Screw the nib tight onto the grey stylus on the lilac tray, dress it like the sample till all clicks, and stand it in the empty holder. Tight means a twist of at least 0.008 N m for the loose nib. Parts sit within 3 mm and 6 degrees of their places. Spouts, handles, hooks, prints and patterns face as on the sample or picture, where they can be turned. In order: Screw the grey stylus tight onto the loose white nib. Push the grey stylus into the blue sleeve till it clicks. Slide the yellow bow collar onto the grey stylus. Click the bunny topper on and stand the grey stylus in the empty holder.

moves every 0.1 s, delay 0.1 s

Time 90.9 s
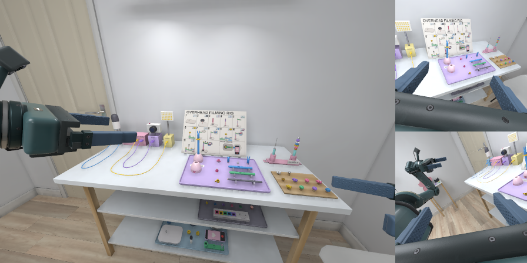C520 R559539290410507542543525587110e609605238 L458522320556529578579510440110e383566284 E507520

hold
B504500500
B513501500
B526502499
B539502498
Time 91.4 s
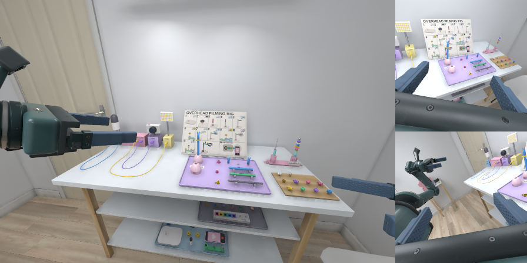C519 R559540292410507543543525587110e608606239 L458522322556529578579510440110e382567285 E507520

B549502498
B557503498
B562503498
B563503498
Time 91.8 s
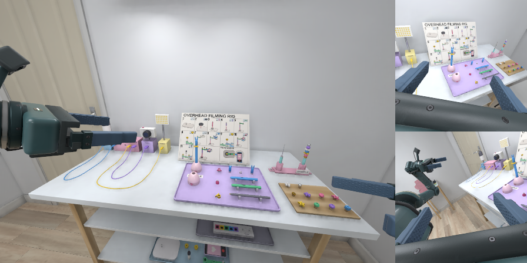C520 R561538294409507542542525587110e610604239 L459521323555529578580510440110e384565283 E507520

B562503498
B559504498
B552503498
B543502499
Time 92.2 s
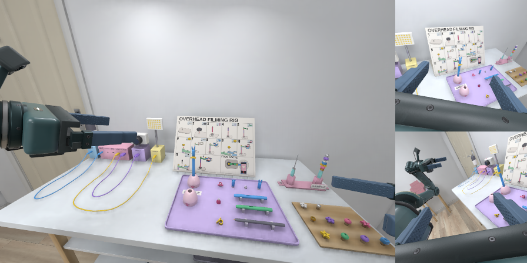C520 R559540290410507543544525586110e607606234 L458523321556529577579510439110e382567282 E507520

B532502499
B520501499
hold
hold
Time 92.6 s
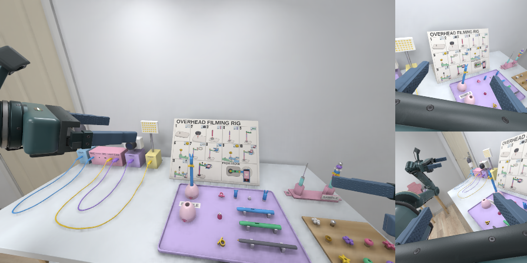C520 R559540291410507542542525587110e609606238 L458523320555529578579510440110e383567283 E507520

hold
hold
hold
hold
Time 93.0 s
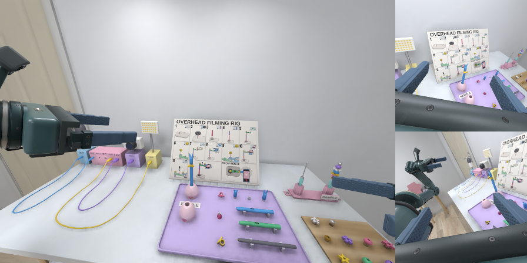C519 R559540290410507542542525587110e608606239 L458523320555529578579510440110e383567284 E507520

R500499500 L500499500
R500495500e500495500 L500495500e500495500
R500488500e500488500 L500488500e500488500
R500481500e501481500 L500481500e500481500
R500475500e503476502 L500475500e500475501
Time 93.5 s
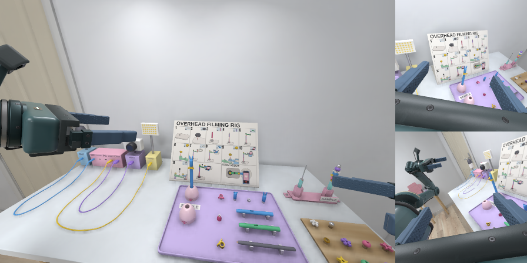C519 R557534286409507542542525587110e607601235 L456517315555529578580510441110e381562279 E507520

R500474500e503475502 L500474500e500473502
R500478500e500478501 L500478500e500478500
R500478500e500479500 L500479500e500479500
R500479500e500479500 L500479500e500479500
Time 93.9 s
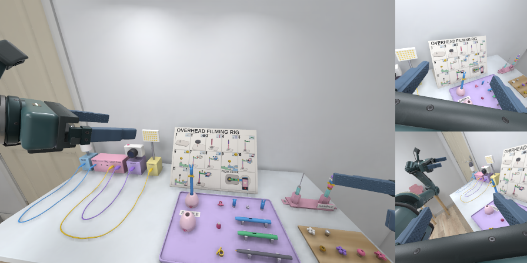C520 R555536291410507543543525587110e605604240 L454519322556529578579510439110e379564287 E507520

R500481500e499481499 L500480500e500480500
R500481500e499481499 L500480500e500481500
R500483500e497482498 L500483500e500483499
R500489500e495488497 L500490500e500490497
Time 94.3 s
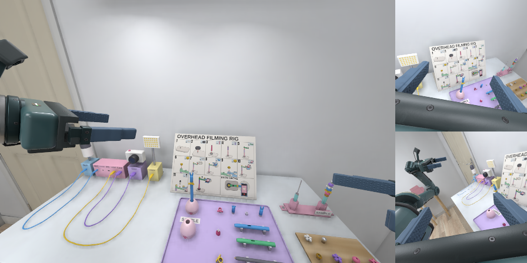C520 R563536290410507543543525587110e613604238 L462519320556529578579510439110e386564285 E507520

hold
R500500500
hold
hold
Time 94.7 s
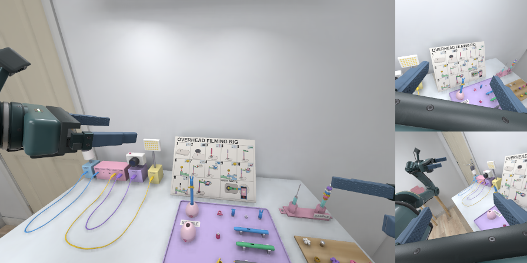C520 R558541288410507543543525587110e607607235 L457524318556529578579510439110e382568282 E507520

hold
E498507
E492529
E484559
E478584
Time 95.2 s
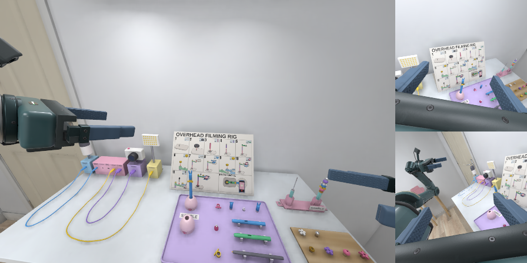C522 R558540288410507542543525587110e607606236 L457523318555529578579510440110e381567282 E506523

E476591
E480575
hold
hold
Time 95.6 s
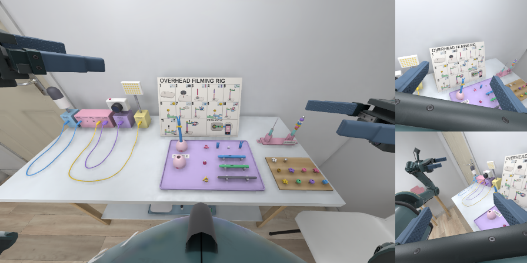C541 R552532297406507533534525591110e606598250 L448515316547529583585510448110e377559273 E501543

hold
hold
hold
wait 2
R500502503504499497460 L502503500499501501460
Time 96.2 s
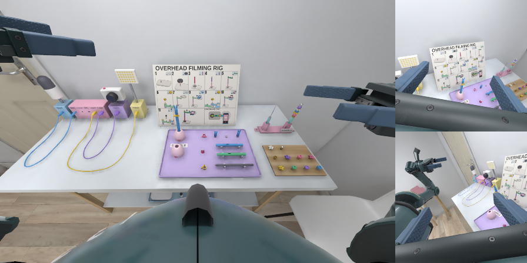C546 R549529297405507531532525592110e604595252 L445512314545529584586510450110e375556269 E500546

R499505506510498493460 L506508500498502503460
R498509511519496486460 L511515501496504506460
R498512516527493481460 L515522502494506509460
R498514519532490478460 L522531502492509511460
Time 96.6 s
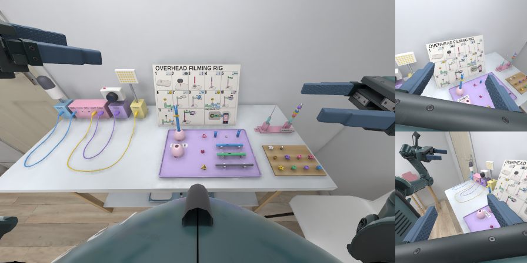C546 R548532301405515529529501596085e605593255 L448517314547536581583514446087e375555270 E500546

R498516520535487477460 L528539502491511512460
R498516521536485477460 L535546502490513513460
R498516521535483478467e503485519 L540550502490515513466
R498516521534481478500e508482515 L543552501491516512500
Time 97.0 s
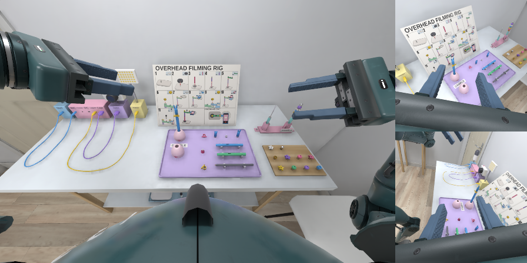C546 R547539310408533522501447585049e604589265 L461534315551555566569519430051e379556275 E500546

R498516520533479479500e513478511 L544552501491516511500
R498515520532476481500e515475509 L544551501491515509500
R498515520532474482500e514473509 L544550500492514508500
R499515520531472483500e510474512 L545549500493514506500
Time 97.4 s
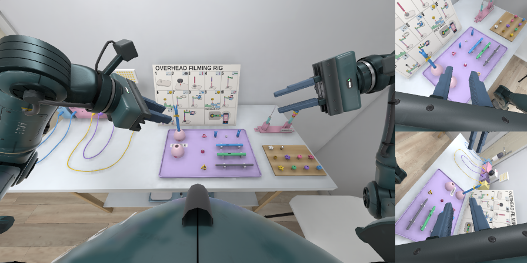C546 R546546318415552513458421544030e609580270 L480556316555570545548518414031e390564286 E500546

R499515520530471484500e507475514 L545549500493514505500
R499515519527471486500e503477515 L545549501493514504500
R499513517524472489500e496484516 L546547501494514504500
R500509513517479492500e496488512 L546547500494513503500
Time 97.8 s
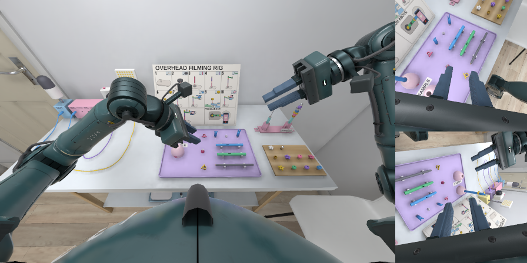C546 R546552327425566503434426487030e612569276 L500577316557578526527511405031e404573291 E500546

R499506507510487495500e500490506 L545546500494512502500
R500503503505494498500e502493502 L543543501495511501500
R500500501502498500500 L539538501496510500500
L532531501496508500500
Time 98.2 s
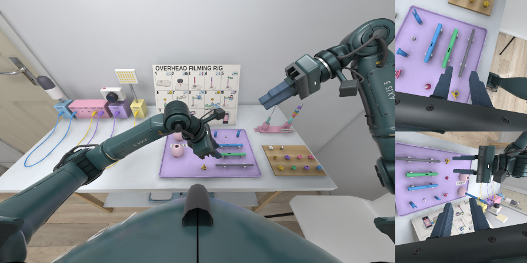C546 R546555330429571499434433466030e611565280 L519597315557582509509504401031e419581294 E500546

L524524501497506500500
R500500500 L516516501498504500500
L510510501
L505505501499501499500
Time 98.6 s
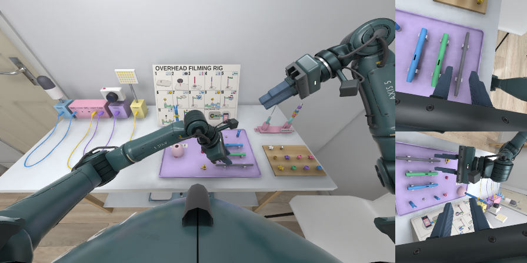C546 R546554330429571500434433465030e611565280 L528606316557582501501500400031e428584294 E500546

hold
hold
L499499500
L500500500
L501504500
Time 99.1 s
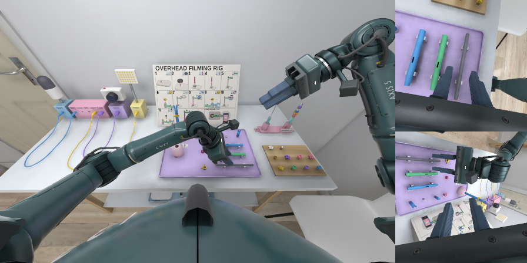C546 R546554330429570500434433465030e611565280 L529607316558582500500500400031e429584294 E500546

L502508499
L504514498500499500500
L507519498
L509519499
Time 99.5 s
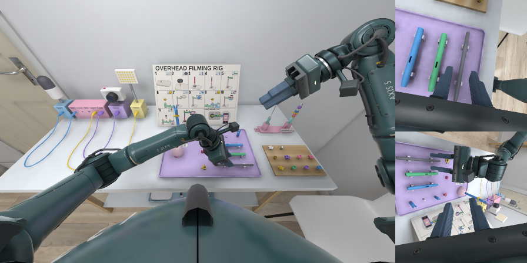C546 R546554330429570500434433465030e611565280 L530610315558582500501500400031e430585293 E500546

L509516499
L507512500501500500500
L505509500
L503504500
